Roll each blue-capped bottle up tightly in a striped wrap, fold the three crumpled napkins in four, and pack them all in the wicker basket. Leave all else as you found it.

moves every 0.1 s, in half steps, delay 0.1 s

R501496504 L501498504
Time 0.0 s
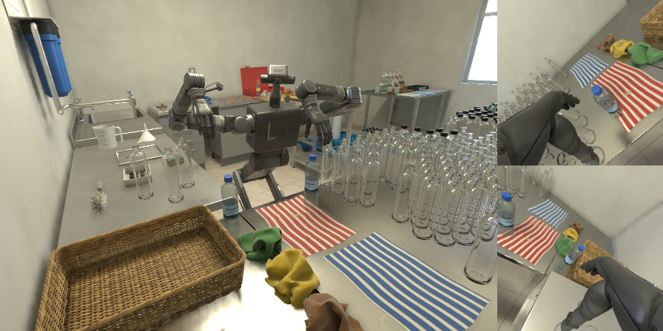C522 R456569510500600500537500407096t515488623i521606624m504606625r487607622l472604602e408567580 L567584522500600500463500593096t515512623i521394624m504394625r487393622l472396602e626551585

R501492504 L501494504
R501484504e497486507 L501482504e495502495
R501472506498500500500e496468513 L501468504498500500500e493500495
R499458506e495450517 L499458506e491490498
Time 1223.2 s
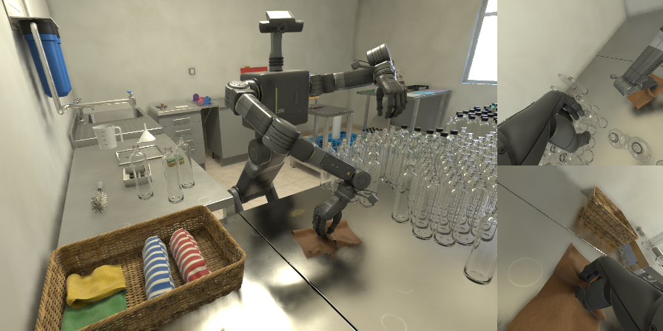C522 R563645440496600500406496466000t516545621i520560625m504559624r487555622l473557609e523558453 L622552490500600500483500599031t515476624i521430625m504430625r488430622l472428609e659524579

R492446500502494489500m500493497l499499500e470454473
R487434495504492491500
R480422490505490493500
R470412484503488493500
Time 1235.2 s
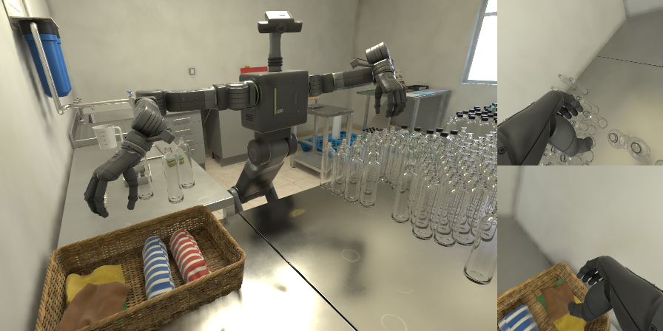C522 R420577384495598480440481422049t515515624i521579625m504578625r487579622l473581609e412533488 L621550490500600500483500599053t515487624i521419625m504419625r488419622l472416609e659524579

R559456529508480498500t500495500i500505500m500505500r500505500l500504500 Lt500505500i500496500m500496500r500496500l500496500
R559458531508482498500t500498500i500502500m500502500r500502500l500502500e497506505 L502496502t500502500i500499500m500498500r500498500l500498500
R560460533506482499500t500495500i500505500m500505500r500504500l500504500e497506507 Lt500505500i500496500m500496500r500496500l501499500
R558462535506482499500t500498500i500502500m500502500r500502500l500502500e497502507 L502496502t501502500i500498500m500498500r500498500l500499500
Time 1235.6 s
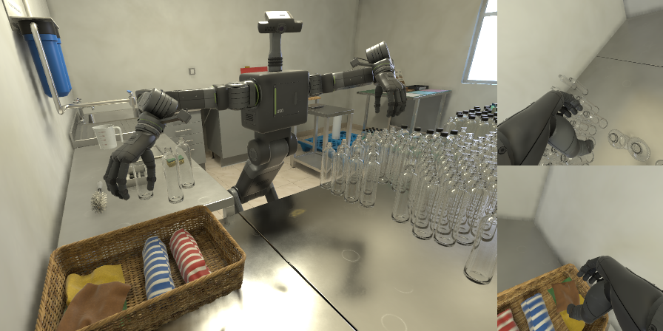C522 R432568390498599484451485414057t515511624i521583625m504583625r487583622l473585609e411533490 L621550490500600500483500599060t514491624i521416625m504415625r488415622l472412609e659523579

R558464535506480499500t500495500i500505500m500505500r500505500l500504499e498502502 Lt501504500i500496500m500496500r500496500l500498500
R560464537506480499500t500498500i500502500m500502500r500502500l500502500 Lr500498500l500498499
R562466536506480499500t500495500i500504500m500504500r500505500l500504499 L502498500t500505500i500496500m500496500r500496500l500496498
R561470539506480499500t500498500i500502500m500502500r500502500l500501500 L502498500t500502500i500498500m500498500r500498500l500497499
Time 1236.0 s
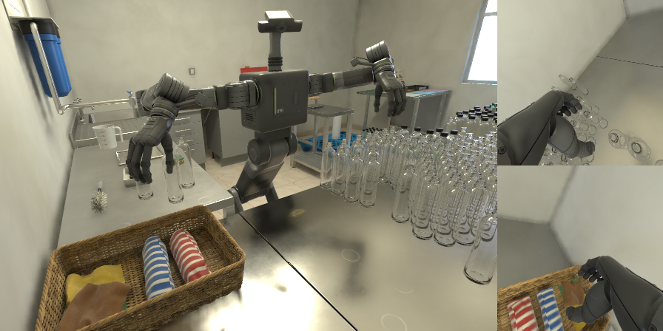C522 R444561397501599487463489408065t515507624i521587625m504587625r487587622l473590609e411533491 L621549490500600500483500599068t515495625i521412625m504411625r487411622l472411609e659523579

R563472538506480501500t500495500i500505500m500505500r500505500l500503499 L502496502t500504500i500496500m500496500r500496500l499494498
R563474540504480501500t500498500i500502500m500502500r500502500l500501499 L502496502l499495498
R565476540504478501500t500495500i500504500m500505500r500504500l500504498 L502496502t500504500i500496500m500496500r500496500l500495498
R565478540504478499500t500498500i500502500m500502500l500503499
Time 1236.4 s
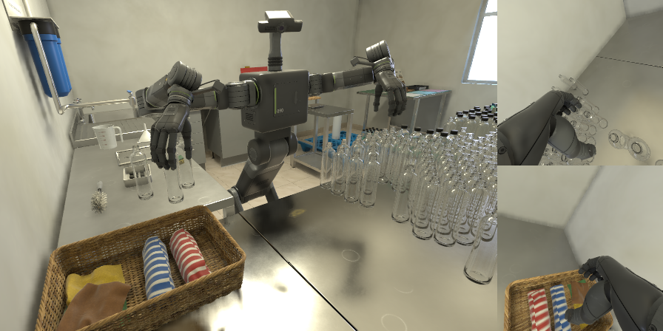C522 R456556405502600491476492403074t515503624i521591625m504591625r487592622l473592608e411533490 L621549490500600500483500599076t515499625i521407625m504407625r487407622l472407608e659523579

R565480540504478501500t500495500i500505500m500505500r500505499l500504498 L502496502t500504500i500496500m500496500r500496500l500495498
R563480540504478501500t500498500i500502500m500502500r500502499l500501500
R564482542504476501500t500496500i500504500m500504500r500504500l500503499 L502496502t500503500i500497500m500497500r500496500l500497499
R566482542504476501500 L502496500t500503500i499498500m500497500
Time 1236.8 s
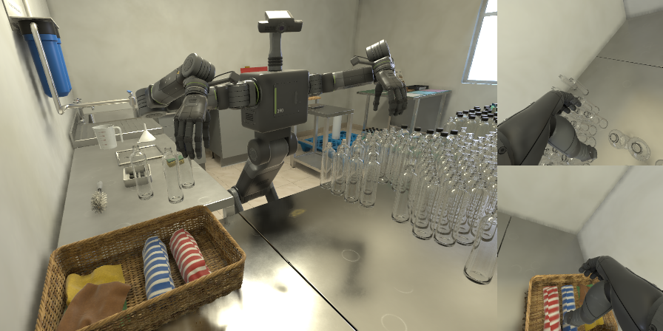C522 R469552413502600494491494401083t515498624i521595625m504596625r487596621l473595607e412533487 L621548490500600500483500599085t515503625i522403625m504403625r487403622l472402606e659523578

R564484544504476501500t500496500i500504500m500504500r500504500l499504498 L502496500t500503500i499497500m500497500r500497499l500497499
R564484544504476501500 L502496502m500497500
R562486545504478501500t500496500i500503500m500504500r501503500l499504498 Lt500502500i500497500m500497500r500497500l499497498
R564488546502476502500 L502496502t500503500m500497500r500497500l500497499
